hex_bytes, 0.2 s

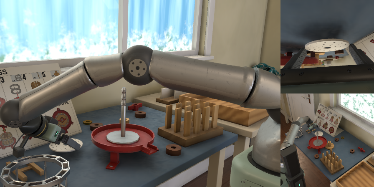R -241 390 890, 39 64 66, -86 1 51, 105. Base. Camera 434, 1 23 97, 100 -3 0

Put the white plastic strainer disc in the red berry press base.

6507FA69C84580383A22F800800800
